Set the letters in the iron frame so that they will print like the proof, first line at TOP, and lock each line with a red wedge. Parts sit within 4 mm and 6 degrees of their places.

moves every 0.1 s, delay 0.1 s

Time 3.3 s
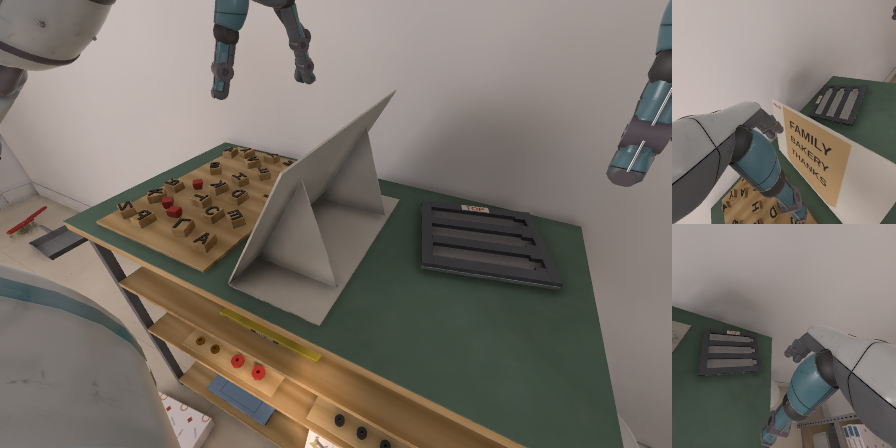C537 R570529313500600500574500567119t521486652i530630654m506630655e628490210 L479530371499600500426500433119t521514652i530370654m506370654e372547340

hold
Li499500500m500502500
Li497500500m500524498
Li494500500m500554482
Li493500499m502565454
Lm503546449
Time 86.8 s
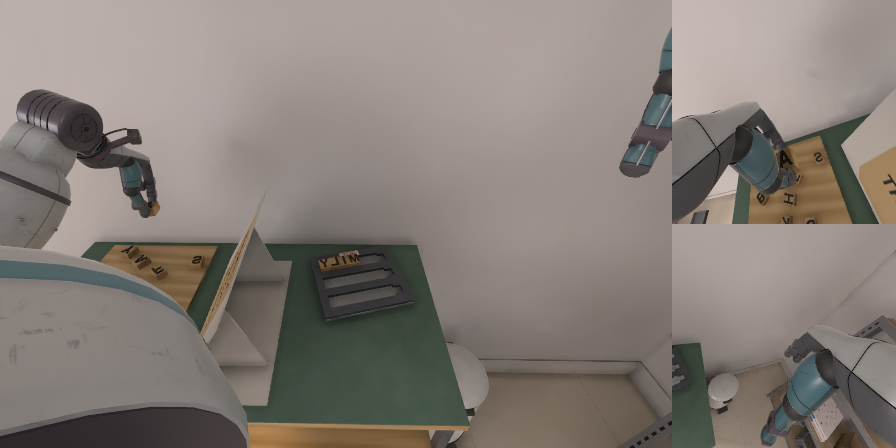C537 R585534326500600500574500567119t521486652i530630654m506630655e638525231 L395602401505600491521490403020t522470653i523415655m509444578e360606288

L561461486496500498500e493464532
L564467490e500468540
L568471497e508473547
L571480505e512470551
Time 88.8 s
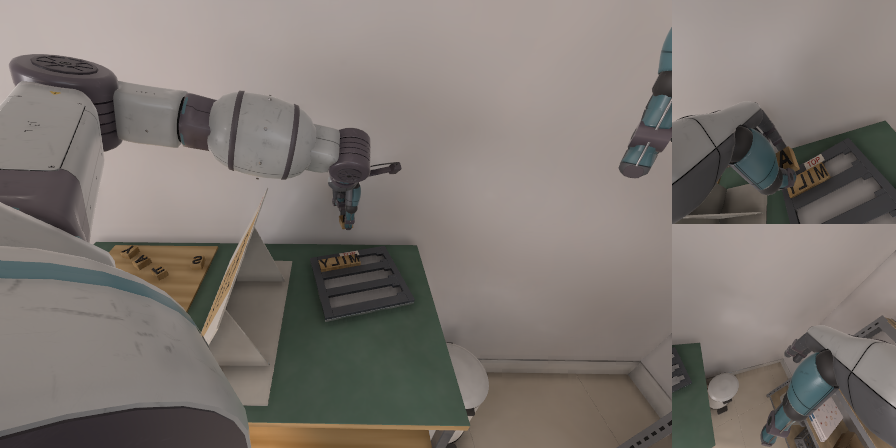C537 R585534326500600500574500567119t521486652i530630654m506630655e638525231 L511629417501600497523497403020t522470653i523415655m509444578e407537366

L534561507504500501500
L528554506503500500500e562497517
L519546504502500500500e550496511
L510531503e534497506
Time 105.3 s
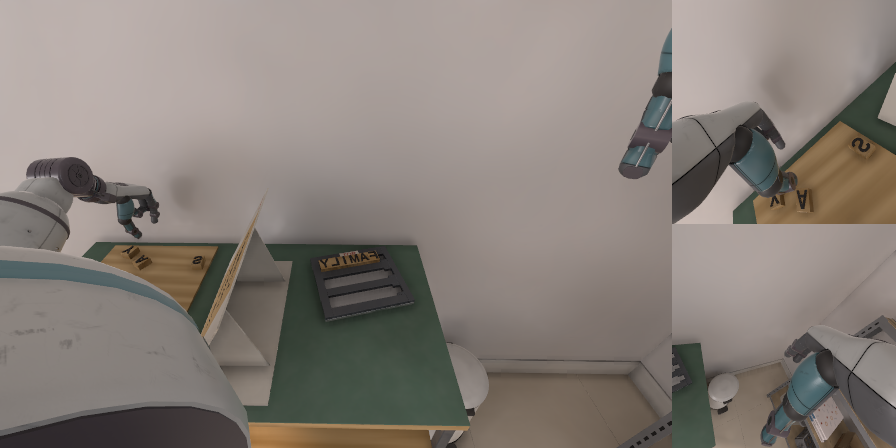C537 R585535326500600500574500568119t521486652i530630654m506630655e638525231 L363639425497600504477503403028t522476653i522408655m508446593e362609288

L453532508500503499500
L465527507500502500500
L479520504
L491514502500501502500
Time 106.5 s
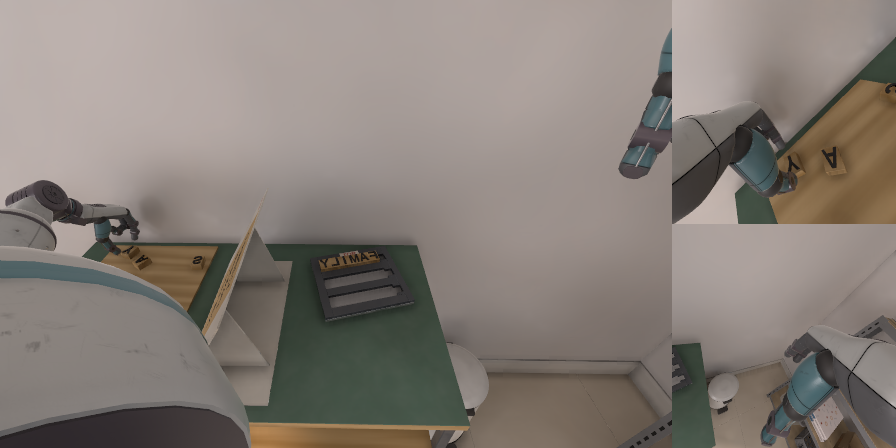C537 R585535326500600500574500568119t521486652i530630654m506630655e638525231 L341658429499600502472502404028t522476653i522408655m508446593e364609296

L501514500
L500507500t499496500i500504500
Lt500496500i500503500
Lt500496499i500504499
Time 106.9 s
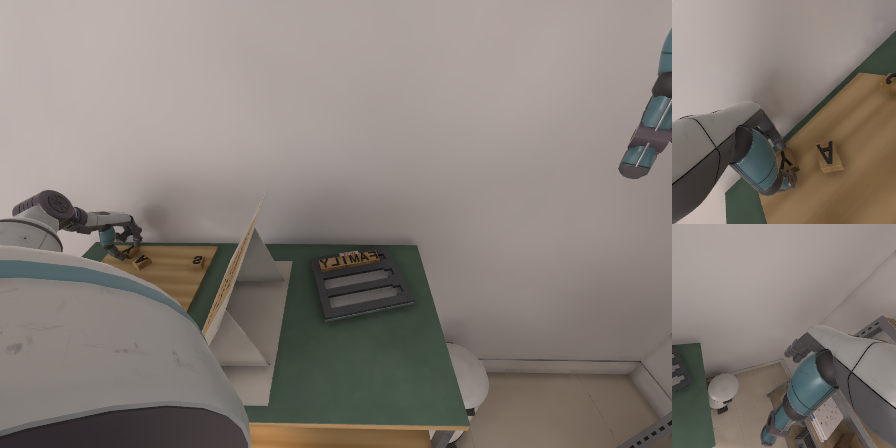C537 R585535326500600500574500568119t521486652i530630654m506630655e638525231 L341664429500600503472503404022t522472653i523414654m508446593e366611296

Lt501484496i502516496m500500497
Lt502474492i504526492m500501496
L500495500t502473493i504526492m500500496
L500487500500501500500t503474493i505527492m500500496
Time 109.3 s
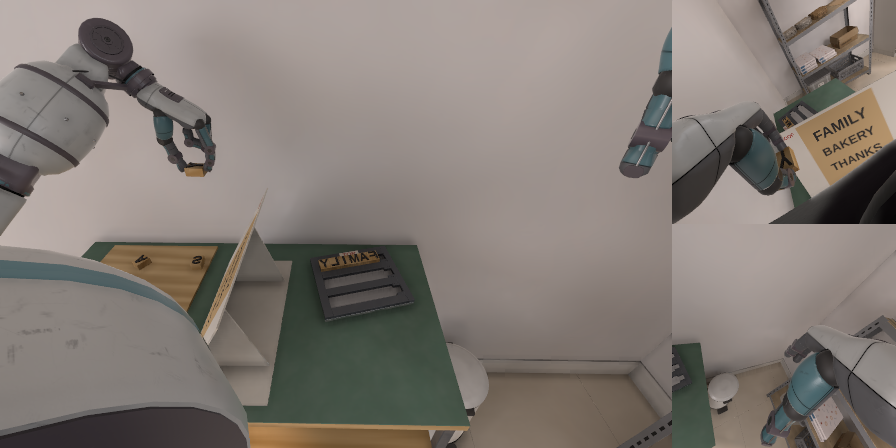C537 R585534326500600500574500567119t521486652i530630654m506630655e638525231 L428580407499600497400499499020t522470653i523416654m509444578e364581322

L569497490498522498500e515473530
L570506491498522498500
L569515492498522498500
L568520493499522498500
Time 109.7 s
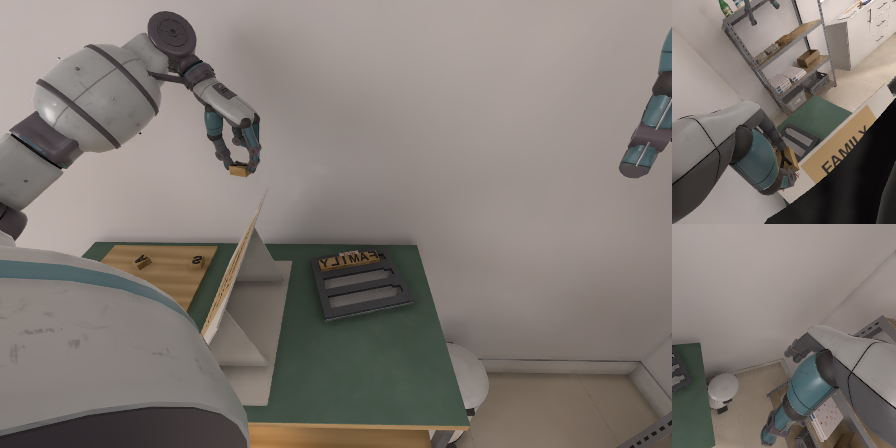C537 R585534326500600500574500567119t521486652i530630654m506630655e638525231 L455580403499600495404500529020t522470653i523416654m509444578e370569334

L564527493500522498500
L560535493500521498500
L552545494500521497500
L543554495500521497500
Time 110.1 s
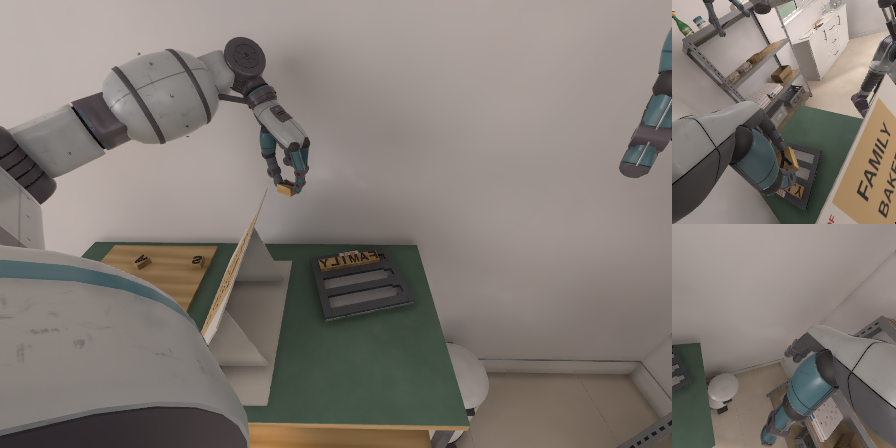C537 R585534326500600500574500567119t521486652i530630654m506630655e638525231 L480592400498600494417502556020t522470653i523416654m509444578e379556346

L533562496501521497500
L525566497502521497500
L519568498502522497500e537482523
L516569498502522498500e541487524
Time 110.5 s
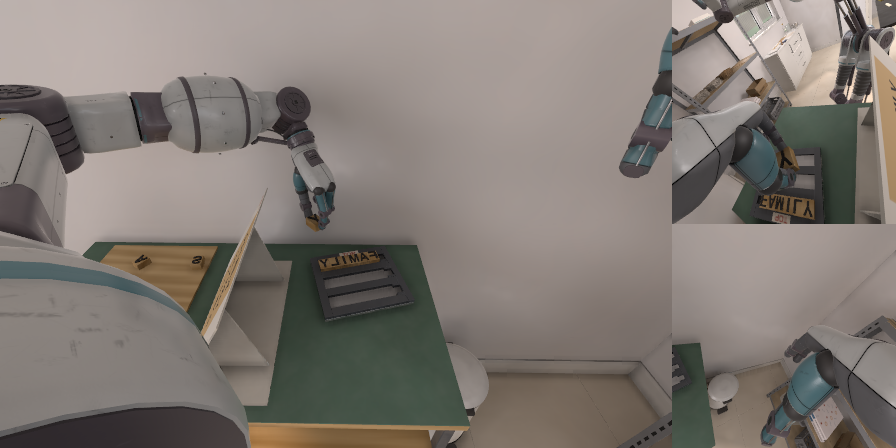C537 R585534326500600500574500568119t521486652i530630654m506630655e638525231 L492616399500600495438504578020t522470653i523416654m509444578e392544357

L515568497502521499500
L515565497502521499500
L513560497502518499500
L510552498501515499500i502516496
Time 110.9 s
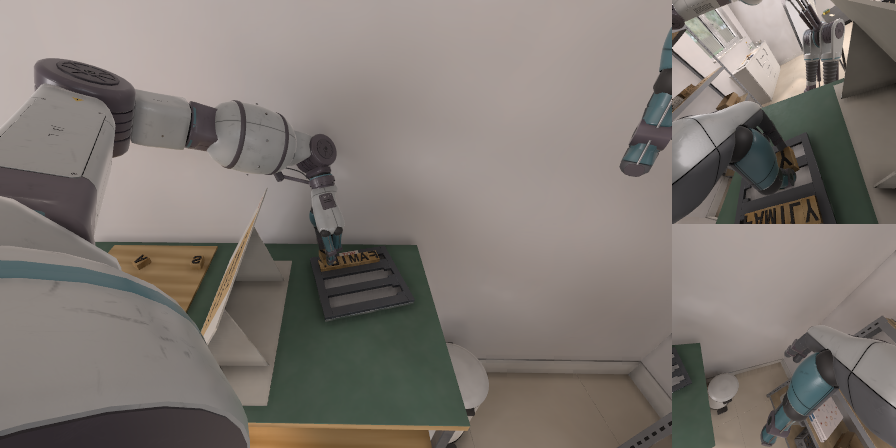C537 R585534326500600500574500567119t521486652i530630654m506630655e638525231 L498643397500600496464504593020t522470653i523416654m509444578e410540367

L506538499501510499500
L502526499
L500514500501502500500
hold
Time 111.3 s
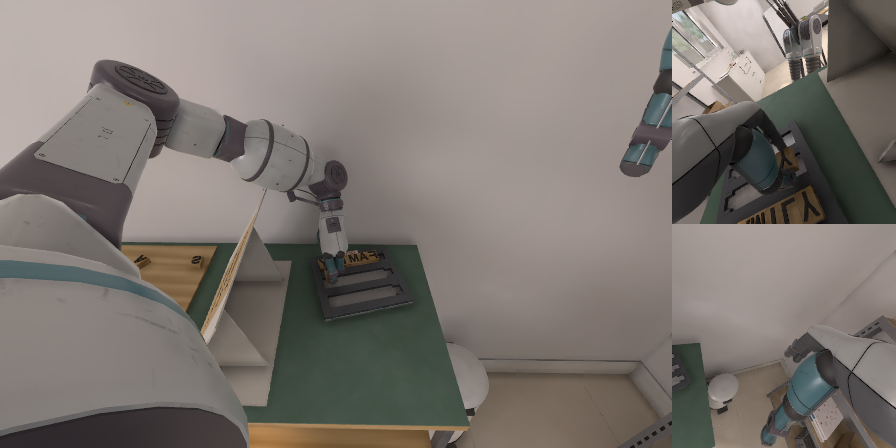C537 R585534326500600500574500567119t521486652i530630654m506630655e638525231 L500658397501600497475503597020t522470653i523416654m509444578e423542372

hold
hold
hold
L499505500500498499500
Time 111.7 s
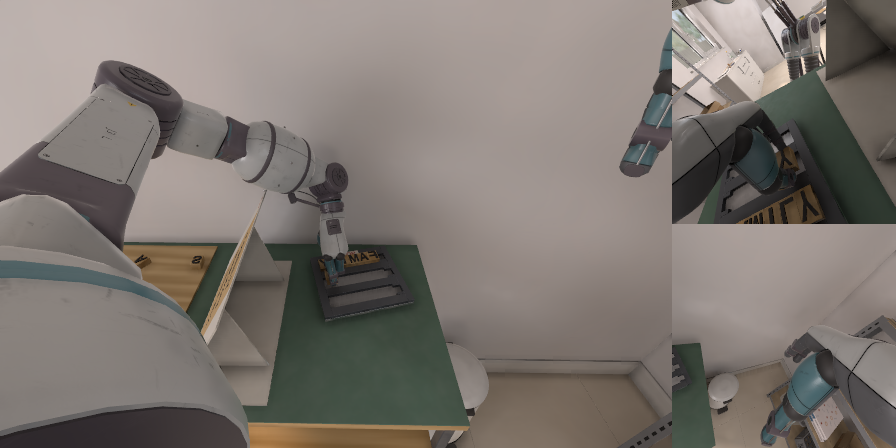C537 R585534326500600500574500568119t521486652i530630654m506630655e638525231 L500658397501600497476503597020t522470653i523416654m509444578e424542373

L498509500500497499500t503485497i501514497
L497509499t503489498i501511498
L498506500500499499500t502492499i501508499
L498503499t500497499i501503499
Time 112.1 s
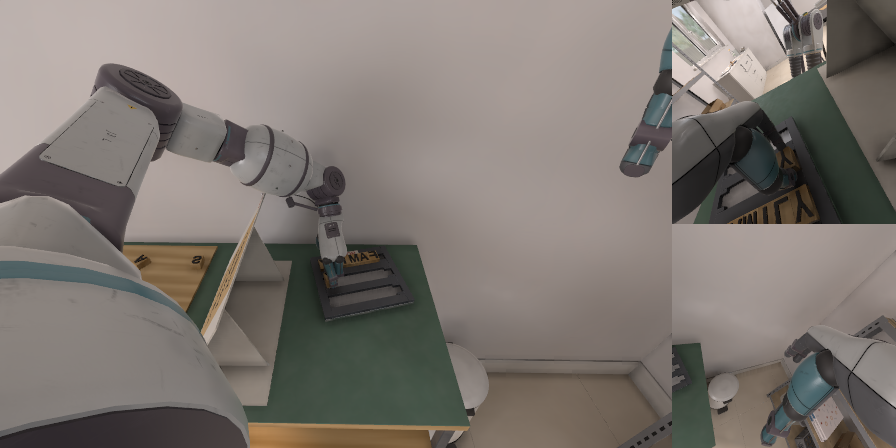C537 R585534326500600500574500568119t521486652i530630654m506630655e638525231 L500661397502600497473503596020t523470653i523415655m509444578e423543373

L498502500t499500500i501500500
L499501500t499500500
Lt499500500i500499500
Lt500501500
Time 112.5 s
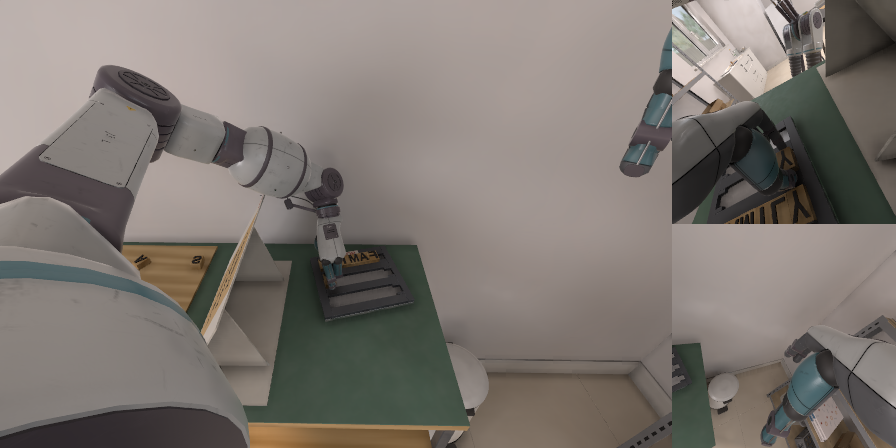C537 R585534326500600500574500568119t521486652i530630654m506630655e638525231 L499662397502600497473503596023t522472653i523414655m509444578e423544373

Lt499503500i499498500
Lt499504500i499497500
Lt500504500
Lt500502500
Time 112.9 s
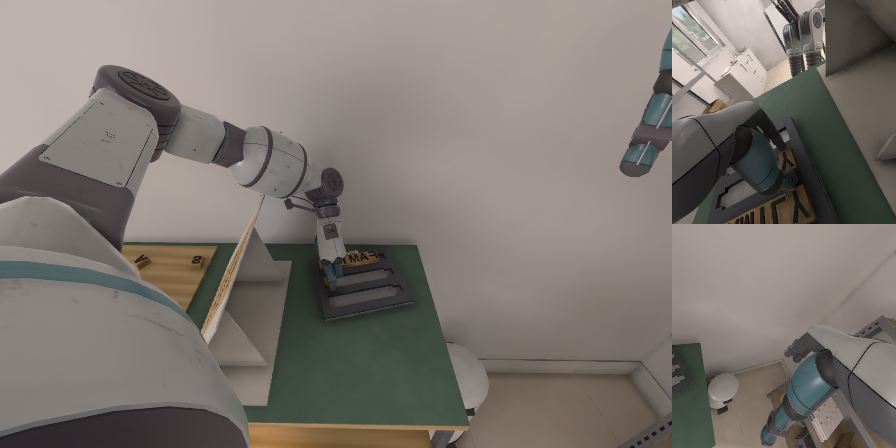C537 R585534326500600500574500568119t521486652i530630654m506630655e638525231 L499662397502600497473503596027t521475653i522411655m509444578e423544373

Li500499500m500501506
Li500499500m500503509
Lm500501508
hold
L500498500
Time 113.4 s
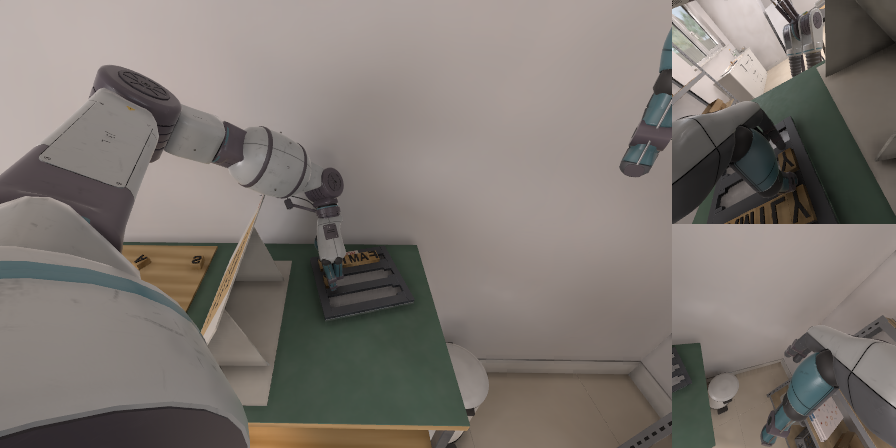C537 R585534326500600500574500568119t521486652i530630654m506630655e638525231 L499662397502600497473503596028t522476653i522409655m509446586e423544373

L500491500m500500501
L499480499500499500500m500500502
L497464494500496500500m500500504
L494450488500493499500i500499500m500500503
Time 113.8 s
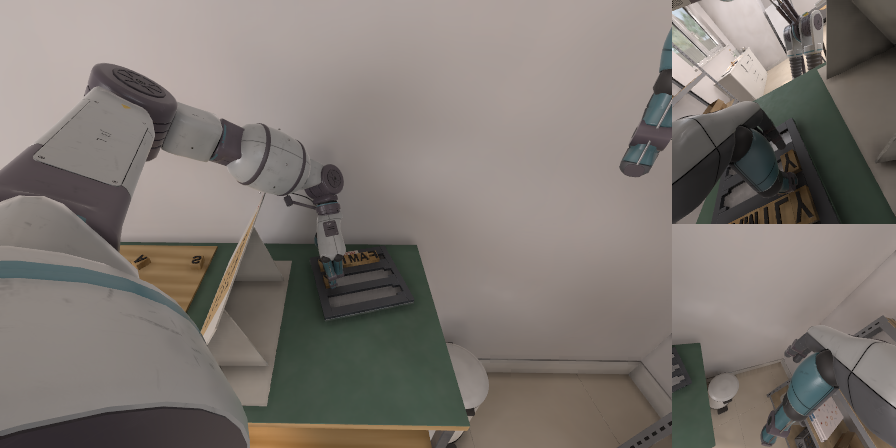C537 R585534326500600500574500568119t521486652i530630654m506630655e638525231 L499658396502600497473503596028t521476653i522409655m509446588e421542372

L491440482502491495500m500500503
L488437478504490491500
L487439477505490488500
L487443477506490486500e434540454
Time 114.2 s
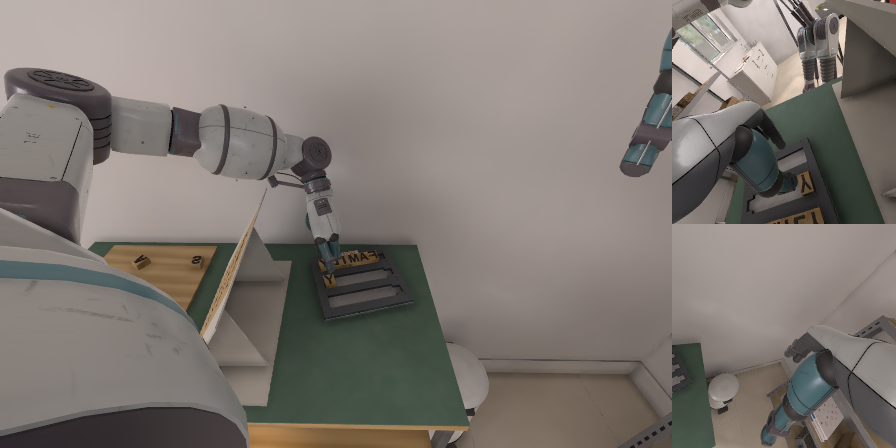C537 R585534326500600500574500568119t521486652i530630654m506630655e638525231 L496636391508600501462502593029t521476653i522408655m509446592e398543361

L487442478506490484500e440544449
L484439477506490483500e447546446
L477438477504490484500e456548446
L467440478502489487500e465545448
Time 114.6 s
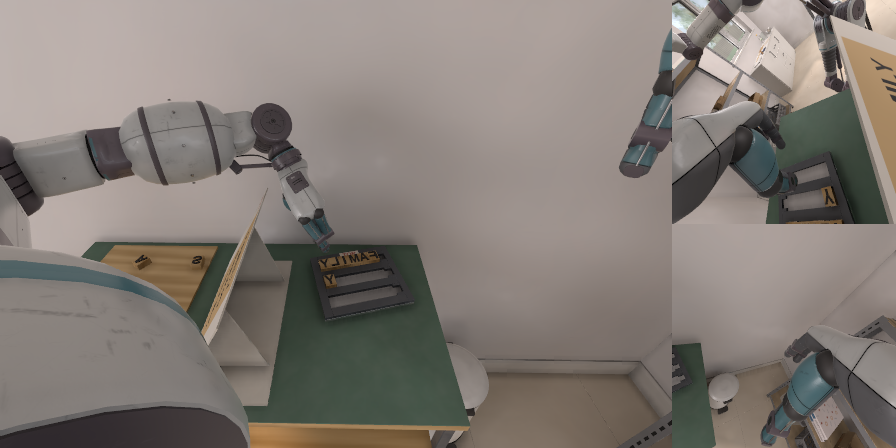C537 R585534326500600500574500568119t521486652i530630654m506630655e638525231 L492612382528595513450502587029t521476653i522408655m509446592e374560341

L454451484499489490500e471540449
L441467490497490494500
L433482496496490496500
L429494500495490498500e483529452
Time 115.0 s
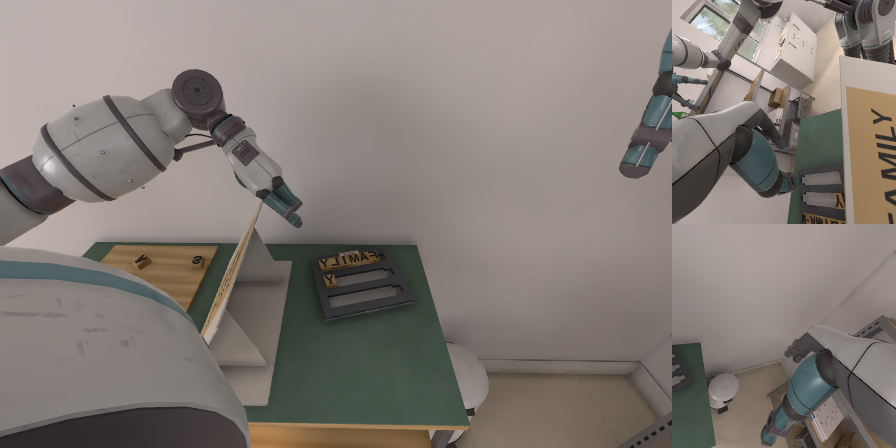C537 R585534326500600500574500568119t521486652i530630654m506630655e638525231 L476592376539590520438509578029t521476653i522408655m509446592e362578320

L428505502494490498500e484523452
L428511501495490499500e487519454
L429518500495490500500e489518455
L430522499494490500500e490513457
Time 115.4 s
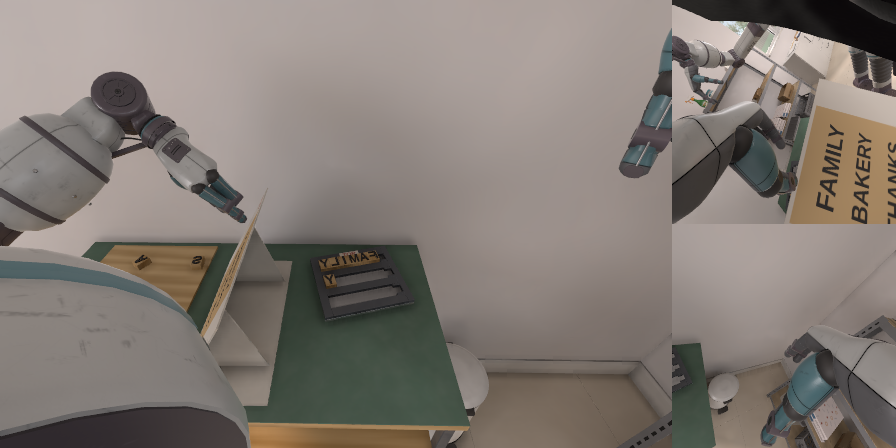C537 R585535326500600500574500568119t521486652i530630654m506630655e638525231 L448592375539590520428516568029t522476653i522408655m509446592e356589300

L433529498493490502500e491509460
L435533497493489504500e492504464
L437535497493489506500e492499467
L437536496492489507500e493496473
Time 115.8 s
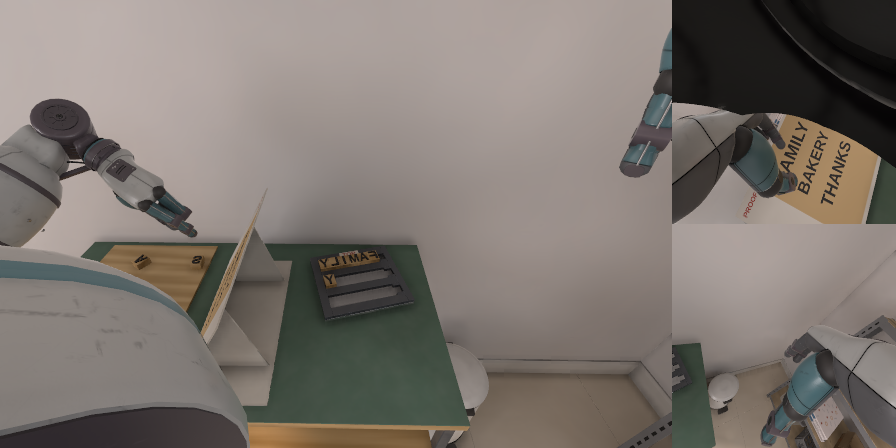C537 R585534326500600500574500568119t521486652i530630654m506630655e638525231 L421602374536592518419521555029t521476653i522408655m509446592e353594284

L438535496492489508500e493493477
L438536496492489508500e493491480
L438537496492489509500
L438536496492489510500
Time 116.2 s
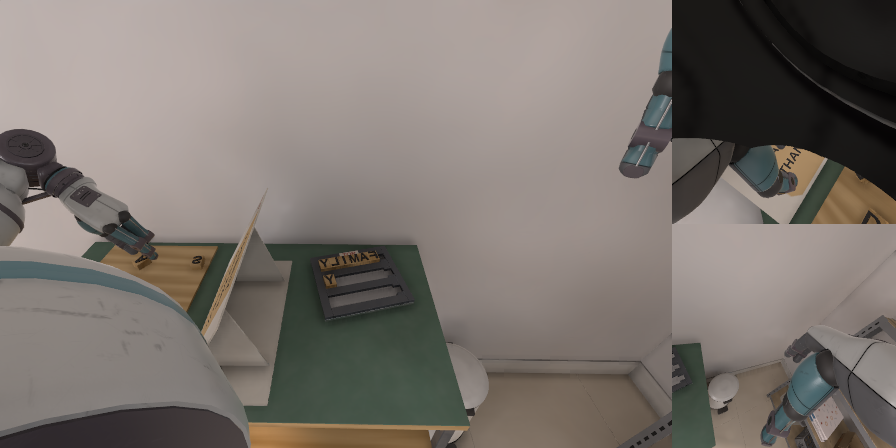C537 R585534326500600500574500568119t521486652i530630654m506630655e638525231 L396616372525596512410519540029t522476653i522408655m509446592e350592273

L438536496492489510500
L438536496493489509500e495488493
L438536496494489509500
L438536496495489509500
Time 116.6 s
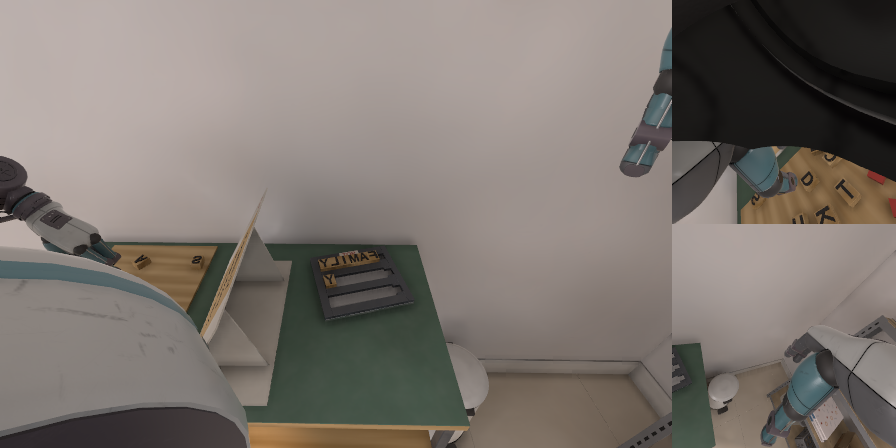C537 R585534326500600500574500568119t521486652i530630654m506630655e638525231 L371631369513599505404512524029t521476653i522408655m509446592e349590269

L438537496496489507500
L439535496498489506500
L445532496499490505500
L454528497499492503500
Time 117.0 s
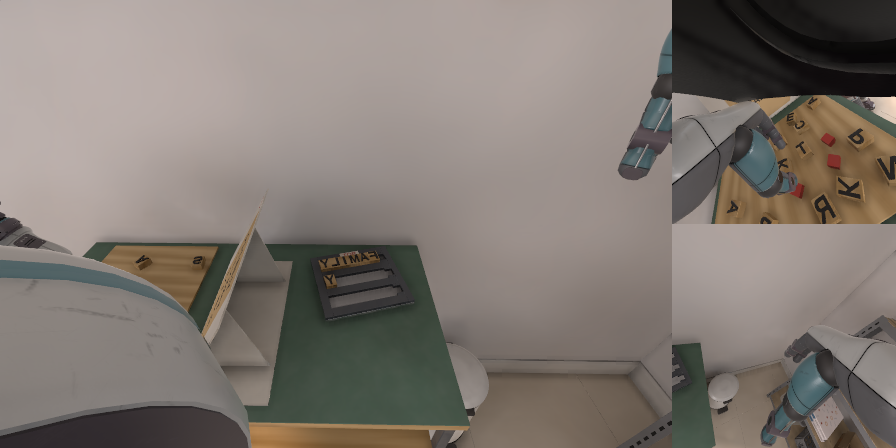C537 R585535326500600500574500568119t521486652i530630654m506630655e638525231 L346646367505600500401505509029t521476653i522408655m509446592e349589269

L469523498500495502500
L483518500500497502500
L493511500
hold
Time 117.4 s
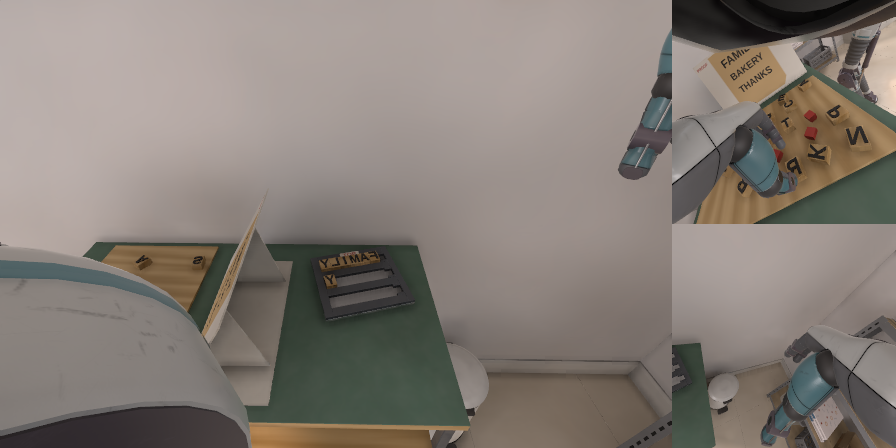C537 R585535326500600500574500568119t521486652i530630654m506630655e638525231 L333656366503600499400503500029t521476653i522408655m509446592e350591272

hold
hold
hold
L500509501e500500502
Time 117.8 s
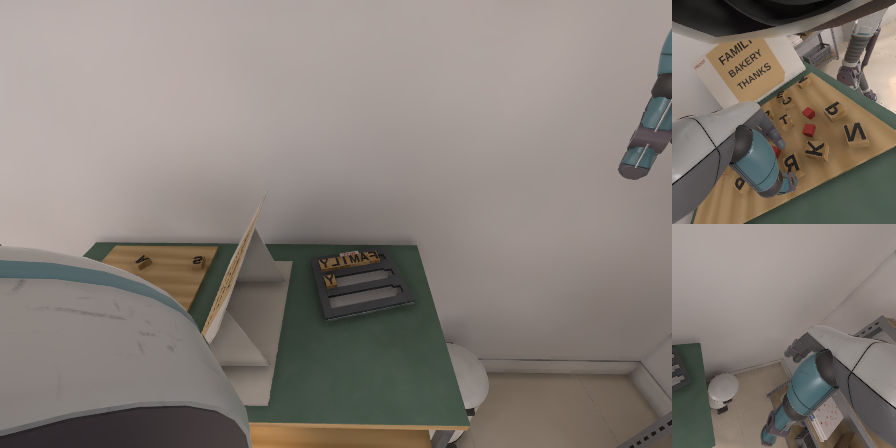C537 R585535326500600500574500568119t521486652i530630654m506630655e638525231 L332657366502600499400502500029t521476653i522408655m509446592e349591272

L500518502501499500500t500498500i500502500
L500520501t500495500i500506500
L500514501
L500507500t500496500i501506500
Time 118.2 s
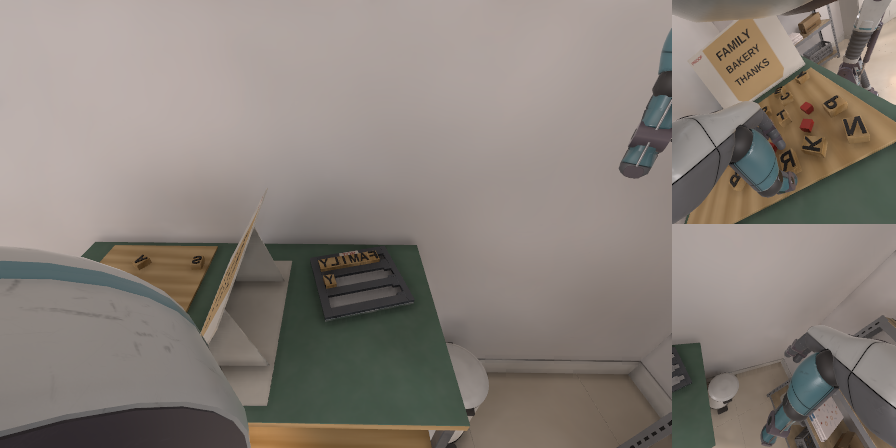C537 R585534326500600500574500568119t521486652i530630654m506630655e638525231 L332662366502600500400502499026t522474653i522410655m509446592e350592272

Lt500496500
Li500505499
Lt501486497i502515496m500500497
Lt502477494i503524493m500501496
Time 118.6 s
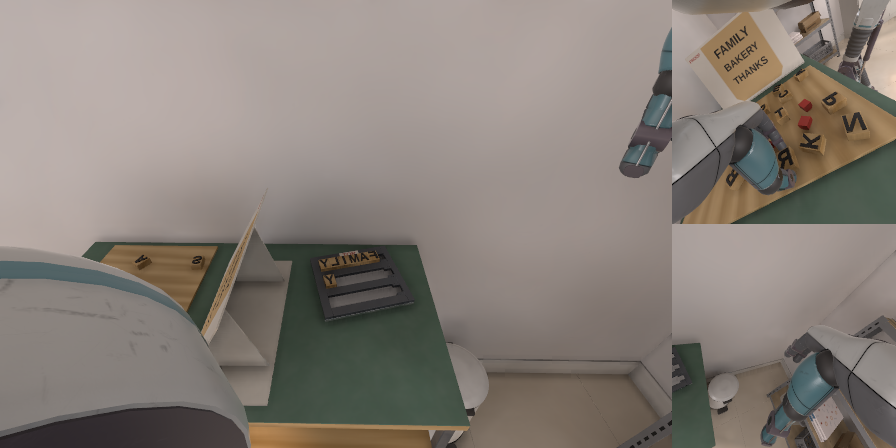C537 R585534326500600500574500568119t521486652i530630654m506630655e638525231 L332664366502600500400502499021t522471653i523414655m509446592e350593273

L500496500t502480495i503520495m500500496
L500488500t502480495i503520495m500500496
L507475502500497500500t501481495i503519495m500500496
L520462504500494500500t501483496i502518495m500500496
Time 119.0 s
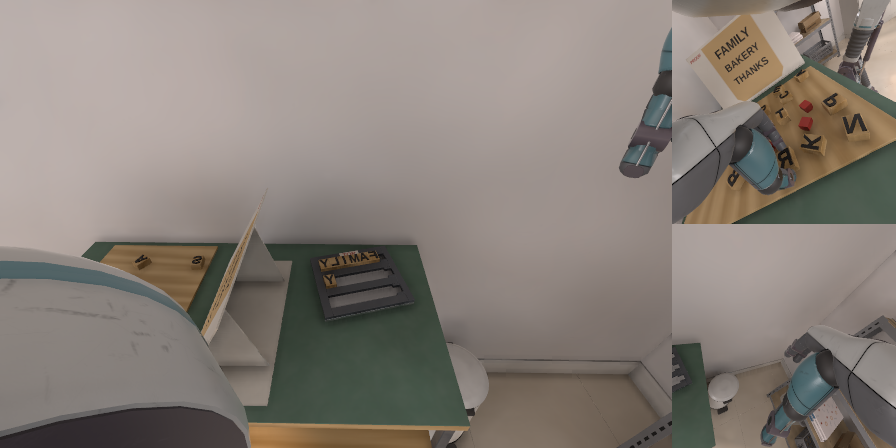C537 R585534326500600500574500568119t521486652i530630654m506630655e638525231 L332662366502600500400502499019t522470653i523416655m509446588e350592272

L536457507500490500500t501484497i502517496m500500496
L550459510500487500500t502485497m500500496e498499476
L559463513501484500500i502516497m500500496e499501477
L562464514502484500500t501486497i502514497m500499497e500502480
